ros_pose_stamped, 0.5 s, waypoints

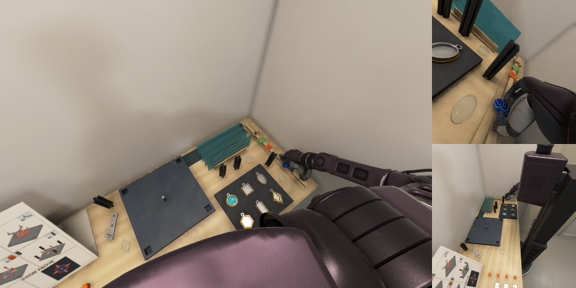R 319 -427 861, 0 1 -100, 98 21 0, 13, tips 14 21 91, 15 56 92, 5 37 57, -8 33 51, -18 33 46. Base. Camera 115 -26 1554, 50 -17 -85, -33 -95 0
pose: {position: {x: 0.3191, y: -0.4270, z: 0.8607}, orientation: {x: -0.628, y: -0.778, z: -0.002, w: 0.002}}
gripper: {position: 0.0126}
thumb: {thumb_x: 0.0143, thumb_y: 0.0212, thumb_z: 0.0909}
index: {index_x: 0.0148, index_y: 0.0559, index_z: 0.0918}
middle: {middle_x: 0.0053, middle_y: 0.0367, middle_z: 0.0566}
ring: {ring_x: -0.0084, ring_y: 0.0335, ring_z: 0.0511}
little: {little_x: -0.0179, little_y: 0.0335, little_z: 0.0462}
base: {forward: 0.0000, left: 0.0000, turn_left: 0.000}

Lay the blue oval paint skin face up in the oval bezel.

pose: {position: {x: 0.2583, y: -0.4092, z: 0.8850}, orientation: {x: -0.496, y: -0.868, z: 0.002, w: 0.001}}
gripper: {position: 0.0000}
thumb: {thumb_x: 0.0142, thumb_y: 0.0255, thumb_z: 0.0897}
index: {index_x: 0.0155, index_y: 0.0510, index_z: 0.0903}
middle: {middle_x: 0.0053, middle_y: 0.0378, middle_z: 0.0540}
ring: {ring_x: -0.0083, ring_y: 0.0344, ring_z: 0.0486}
little: {little_x: -0.0182, little_y: 0.0345, little_z: 0.0436}
base: {forward: -0.0002, left: 0.0000, turn_left: 0.000}
